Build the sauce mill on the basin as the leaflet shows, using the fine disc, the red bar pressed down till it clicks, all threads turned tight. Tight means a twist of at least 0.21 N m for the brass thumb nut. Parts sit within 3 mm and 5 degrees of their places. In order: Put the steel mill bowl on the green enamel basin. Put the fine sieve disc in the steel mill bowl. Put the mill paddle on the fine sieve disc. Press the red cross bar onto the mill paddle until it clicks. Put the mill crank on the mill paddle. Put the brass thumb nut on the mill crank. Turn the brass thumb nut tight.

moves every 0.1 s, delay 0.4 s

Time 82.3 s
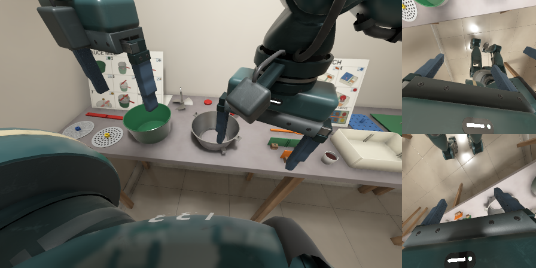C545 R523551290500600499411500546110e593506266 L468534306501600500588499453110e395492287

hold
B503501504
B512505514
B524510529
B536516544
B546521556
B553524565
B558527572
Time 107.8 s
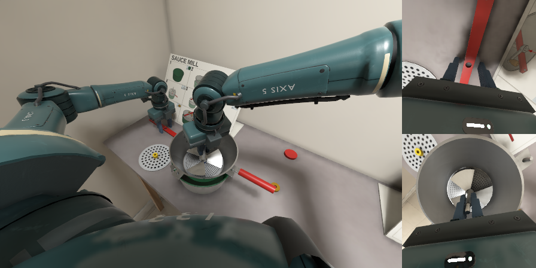C545 R501588319493599514589500545012e566506277 L459618378501600500564499577044e408550324

hold
hold
R500499501 L499503499499500501500
R500492501
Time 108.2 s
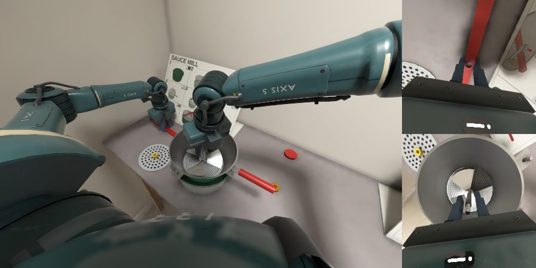C545 R501588319493599514589500545027e566506277 L460618378501600501564499577021e408550324

R500482500
R501469500
R504461498500501499521 L499501499
R516464491500503500500 L499495499499502501500
R529474482499505500500 L500486498499505501500
R542487476499507500500 L505472495500513500500
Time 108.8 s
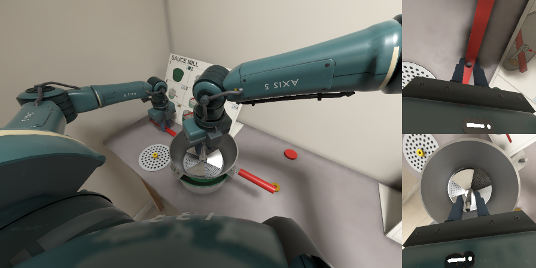C545 R501584319493599514589500545027e567504276 L460618378501600501564499577021e408550324

R548496472499508500500e540485472 L508461492500521499500
R550501471499509500500 L510457488499527499500
R550503471499509500500 L512457484499530499500
R550505471499509500500 L515461480499531500500
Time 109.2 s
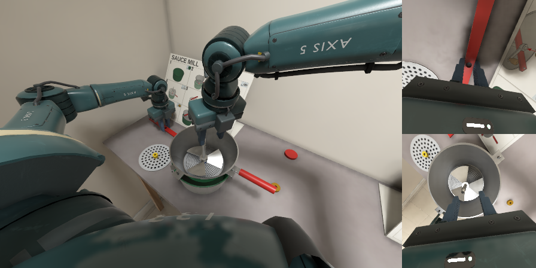C545 R508570315494599514591500541048e574497270 L460616378500600500567500575021e408549324

R550505471499509499500 L518463477499531500500
R550506471499509499500 L520465474499530499500e501487502
R550506472499509499500 L521468472498530499500e502489502
R550507471499509500500 L522471470499530499500
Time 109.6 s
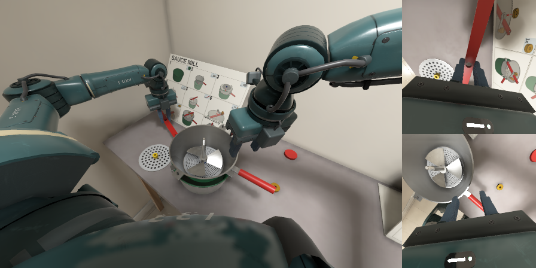C545 R528570303495599514596500530048e592493258 L463600373501600500589499546021e406545323

R550507471499508500500e531511451 L524474469499531499500
R550508471499508499500 L525476468499531500500
R549507472500509499500 L525477467499530500500
R549508472500509499500 L527479464499527499500
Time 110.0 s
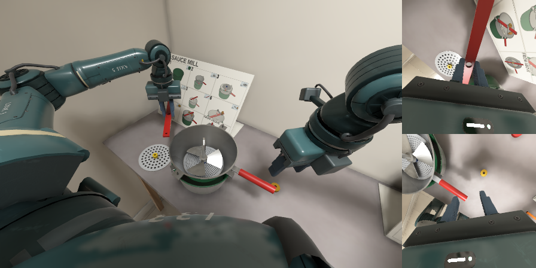C545 R549572292497599514599500517048e608494241 L471585362501600500600499503021e406540324

R550509472499509500500e522540445 L529481462499523499500
R550509471499509500500e518550444 L530484460500515500500e523490512
R551510471499509499500e511552444 L531487459500506500500e525482512
R550510471500509499500e503550446 L531491459e527481509
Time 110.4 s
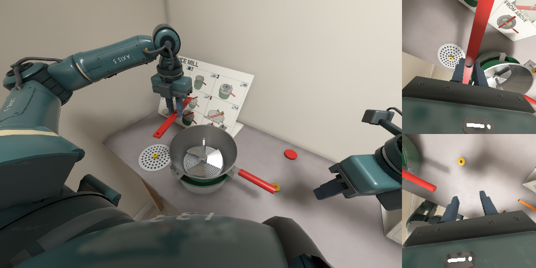C545 R570575280499599514600500504048e620501219 L481575348501600499592499460021e411538327

R550510472500509499500e495546451 L529496461
R551510472499509499500 L522502470
R552510471499509499500 L514505481
R551511471500509499500 L506504492
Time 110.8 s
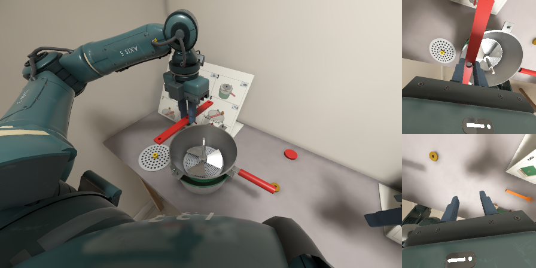C545 R590579268500599514600501492048e628520196 L493568332501600499580499440021e420533332

R551511471500509499500
R551512472499509499500
R551512472499509499500e485521480
R550512472500509499500 L500500500501500500500
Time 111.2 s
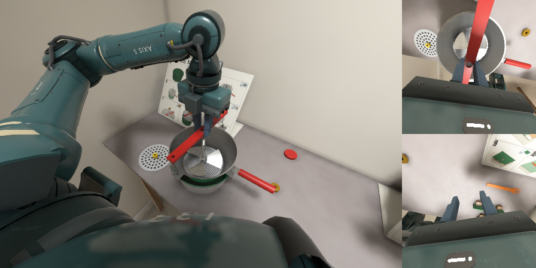C545 R610583256502599514598501479048e624538176 L502568319501600498580498440021e430530335

R550513472500509499500 L500500500
R550514471500509499500
R550514472500509499500e495506495
R549514472500508499500e497504497
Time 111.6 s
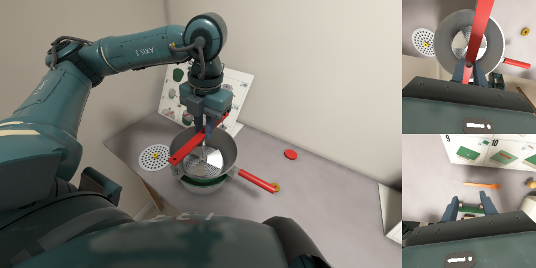C545 R629587246504599513595501468048e617549165 L503568318501600498580498440021e431530335

R549515473500508499500e500501500
R548516473500509499500e503498503
R545516475500509499500e505495505
R535512481500506499500e505494505
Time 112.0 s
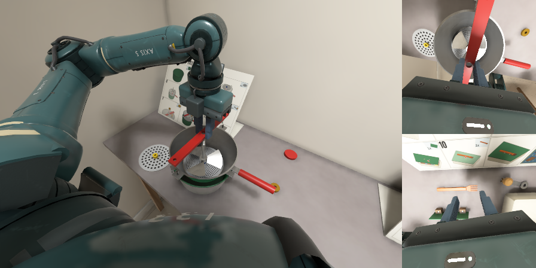C545 R652594233506599513589501455048e613553161 L503568318501600499580498440021e431530335

R523507488500504499500e504498505
R511503495e501500502
R505500499e500498500
R501500500500500499500
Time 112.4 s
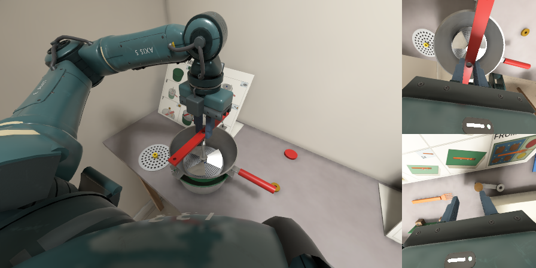C545 R671600222508599513583501444048e614552161 L503568318501600499580498440021e431530335

hold
hold
L501505499500500499500
L501511499500500498500
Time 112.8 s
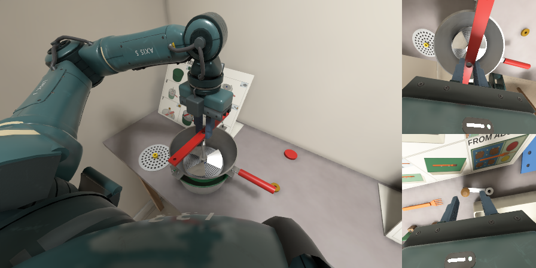C545 R677602219509599513581500441048e615551163 L503568318501600499580498440021e431530335

L500516499
L500516500
L500514500
L500511500
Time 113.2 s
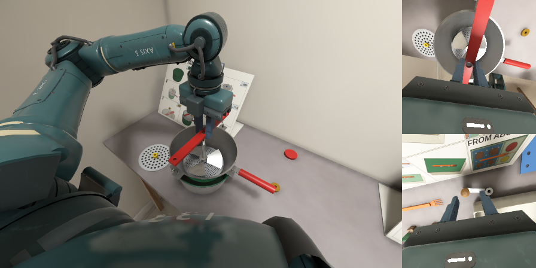C545 R677602219510599513581500441048e615551163 L503568318501600499580498440021e430530335

hold
L500502500
hold
hold
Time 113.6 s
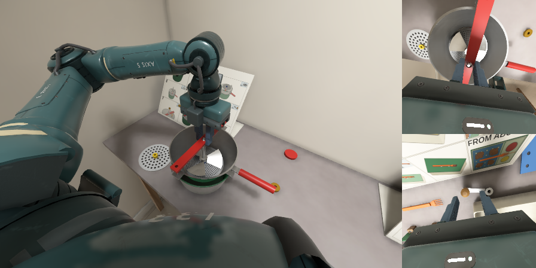C545 R677602219510599513581500441048e615551163 L503575318503600499580497440021e429534335

hold
hold
L500500500
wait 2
L500500500501500500500
L499501500
L499502500
L500504500
L500506500
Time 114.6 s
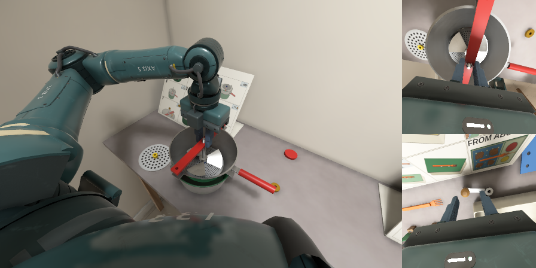C545 R677602219510599513581500441048e615551163 L503577318503600499580497440021e429534335

L500507500
L500508500
L500507500
L500504500
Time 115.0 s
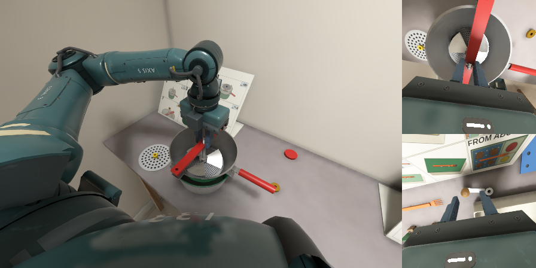C545 R677602219510599513581500441048e615551163 L503578318503600499580497440021e429535335

hold
hold
R498504502 L500503500
R495509504 L500505500
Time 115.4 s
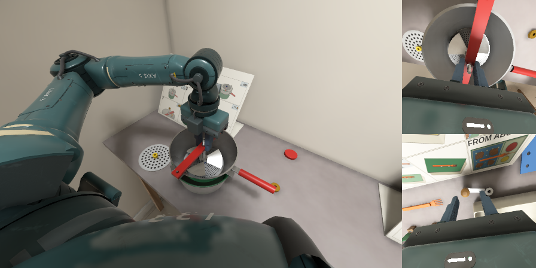C545 R677602219510599513581500441048e615551163 L503581318503600499580497440021e429536335

R495517505 L500508500
R497522505e502493501 L500511500
R500522505e504490503 L500512500
R501518504e505489504 L500514500
R501514503e505491504 L500515500
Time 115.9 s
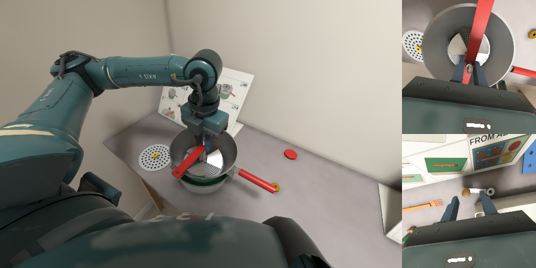C545 R676604220510599513581500441048e615551163 L503581318503600500580497440021e429537335

R501510503 L500514500
R501505502 L500511500
L500507500
L500503499
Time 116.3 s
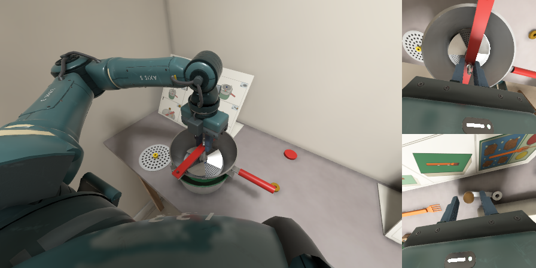C545 R676613222510599513581500441048e617548164 L503581319503600500580498440021e429537336

L500499499
hold
R500500500
L500498500
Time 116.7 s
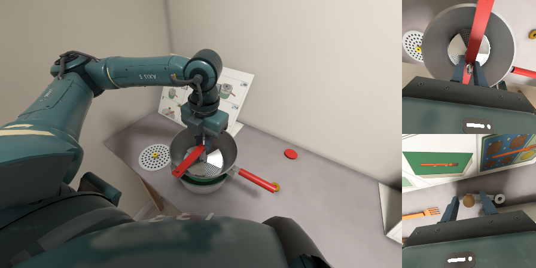C545 R676615222509599513581500441048e617546164 L503581318503600500580498440021e429537335

hold
hold
hold
R500500500500500500460 L499500500500500500516
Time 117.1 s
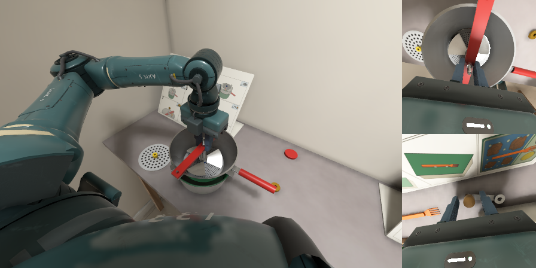C545 R676615222510599513581500441048e617546164 L503581318503600500580498440021e429537335

R500500500500500500460 L498501501
R500500500500500500460
L499500501
L500492500
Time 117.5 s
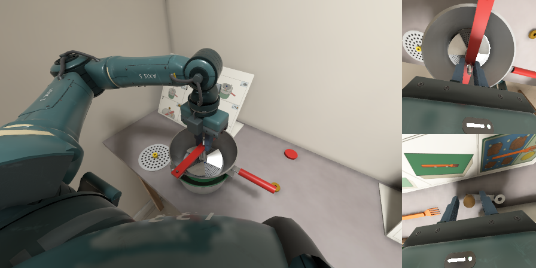C545 R676615222509599513581500441048e617546164 L503581318503600500580498440021e429537335

L499482501
L496471505500498500500e497483498
R500499500500499500461 L491466513499496500507
R498494501500498500500 L481472527499493500500
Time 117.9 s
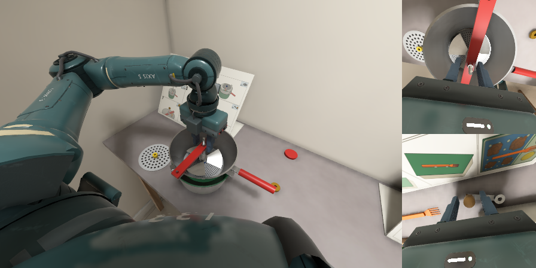C545 R676615222509599513581500441048e617546164 L502581318503600500580498440037e428537335

R493487504500496500500 L471484539500489501500
R480481512500488500500 L466493546500487501500
R467480519500479501500e493507492 L465497548500487501500
R458481524500474501500 L465500548500488501500
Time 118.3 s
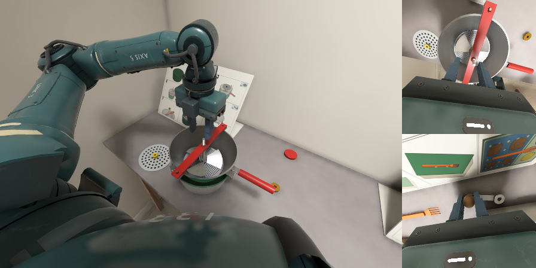C545 R676615222509599513582500442023e617546164 L500569322503600499582497443044e426532334

R455482526500472501500 L466501547500488501500
R453483526500471500500 L466502547500487501500
R452483526500470500500e501502502 L466503547501487501500
R452483526500470501500 L467503547501487501500
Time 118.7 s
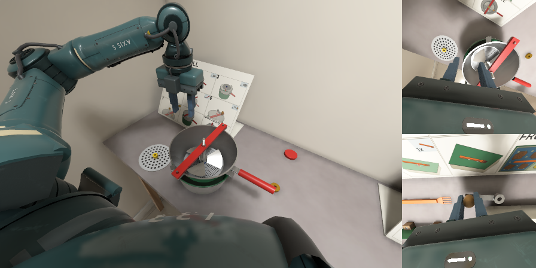C545 R666608227506599514592500461022e615547162 L486566341502600499591498459044e415532329

R453483527500471501500 L469502544501488501500
R453483527500471501500 L476502534501491501500
R452483527500470501500 L484501523501494501500
R452484526500470501500 L493501511
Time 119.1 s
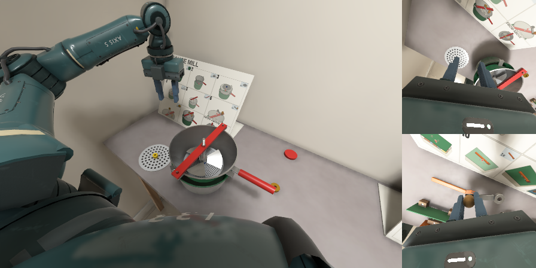C545 R646600238500599516600499502022e614548161 L472566361501600500597499476044e409534326

R452484525500471501500
R453484526501471501500
R453484526501471501500 L500500500
R453484526500471500500
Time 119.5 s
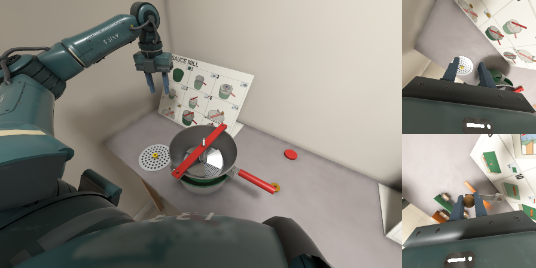C545 R626593249493599514590500543022e618544166 L463567374500600500599500488044e409534326

R453484526500471500500e514474543
R452485526500471501500e510469549
R453485526500471501500
R453485526501471500500
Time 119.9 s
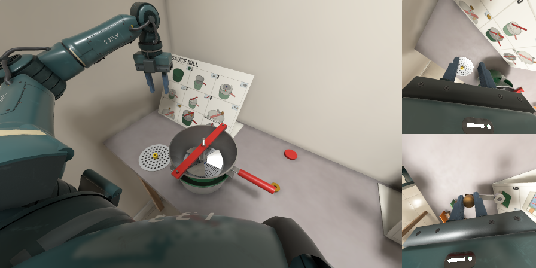C545 R606587259488599510564500577022e625538177 L463567374500600501599500488044e409534326

R453485526501471501500
R453485525500471501500
R453486526500471501500e486477559
R453486526501471501500e481479558 Le500496500
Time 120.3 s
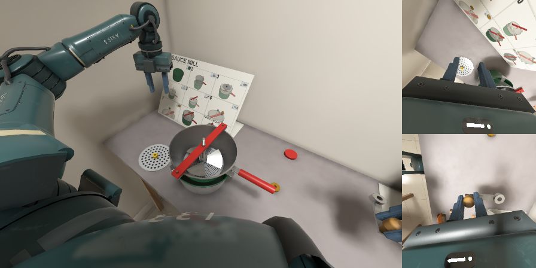C545 R587580269485599503527501596022e629525198 L463567374500600501599500488044e409534326

R453486526501471500500e477483556
R453487525500471500500e473487556
R453488525500471501500e469491553
R453488526500471501500e465493550
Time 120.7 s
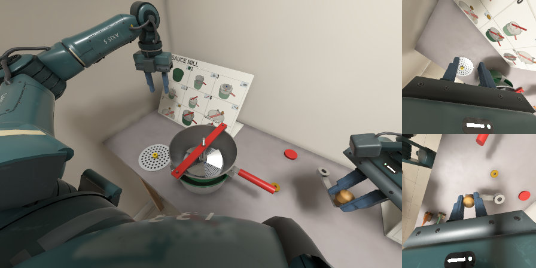C545 R567575280484599496485501599022e626515222 L463567374500600501599500488044e409534326

R454489526500471500500e461495547
R453490526500471500500
R453491526501471501500
R454494525501471501500
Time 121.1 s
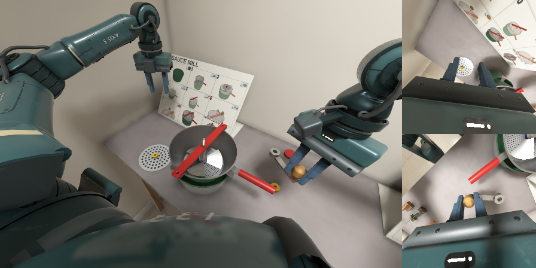C545 R547569290486599490445501584022e615509246 L463567374500600501599500488044e409533326

R458497524501473500500
R468499519500480500500
R479500512500487500500
R490501506501493500500
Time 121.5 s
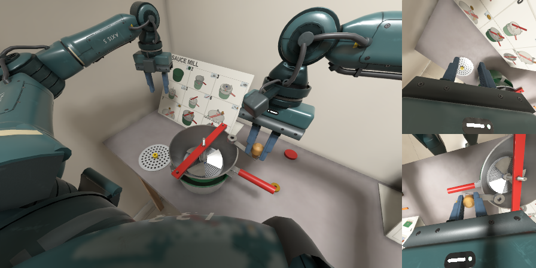C545 R528565301491598485416500554022e597509265 L463567374500600501599500488044e409533326

hold
hold
hold
hold
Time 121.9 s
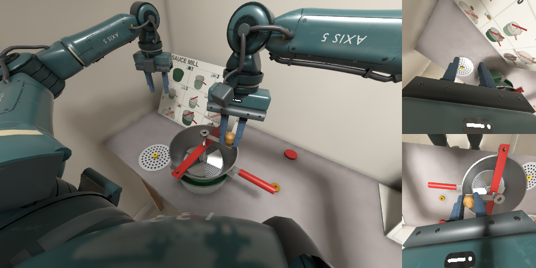C545 R515565308495598483404500529022e582511275 L463567374500600501599500488044e409533326

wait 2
R501505500
R502510501500500501500e503502500
R502515501
R501516500
R501515500 L500500500
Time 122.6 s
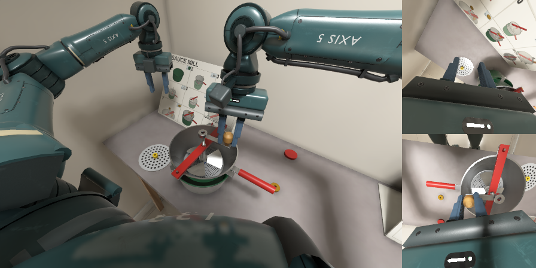C545 R515565308495599484404500528022e581511275 L463567374500600501599500488044e409533326

R500511500
R500508500
R500507500
hold
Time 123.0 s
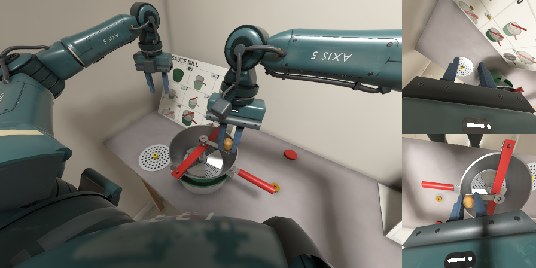C545 R516572308495599484404499528022e582514276 L463567374500600501599500488044e409534326

R500502500
R500501500
hold
hold
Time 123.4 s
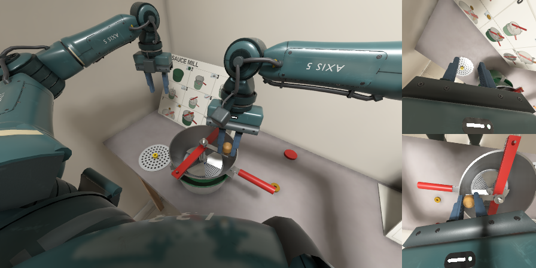C545 R516575308494599484404499528022e582516276 L463567374500600501599500488044e409534326

R500500500499500499516
L501500500500499500510
L507498496500496500500
R500498500 L515496490500492500500
R500492500 L527494481500485500500
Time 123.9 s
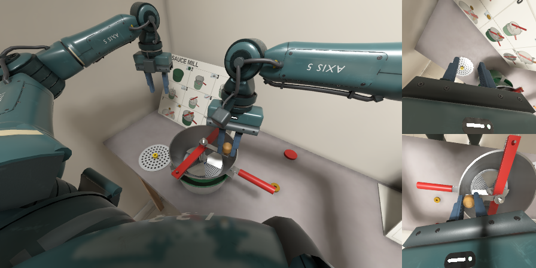C545 R516575308494599484404499528022e582516276 L463567374500600501599500488044e409534326

R502485499 L537492475500478500500
R508476498501500500500 L544492471500475501500
R518470496501500500506 L546494469501473501500e523490511
R532475492502500500500 L547497468501473500500e524488510
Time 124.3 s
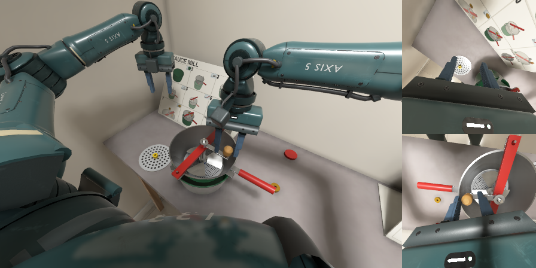C545 R516575308495598483404500529038e582516276 L466566372500600501600500494054e410533326

R544484489502500499500 L547499468501473500500
R552491488502500499500e540496472 L548502468500473500500
R553494488502500499500e539497469 L548504468500472499500
R552496487502500499500e537500467 L546507469501472499500
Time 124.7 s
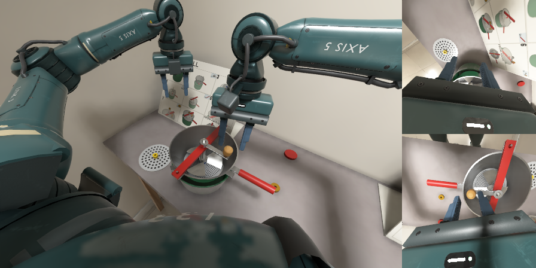C545 R519566307495599484404500529044e584511274 L483563361499600500596500527054e418531330

R552497487502500499500e535503466 L546509469501473500500
R552499487502500499500 L546511469501473500500
R552501487502500499500 L546513470500473499500
R552502487502500499500 L545516470501473499500
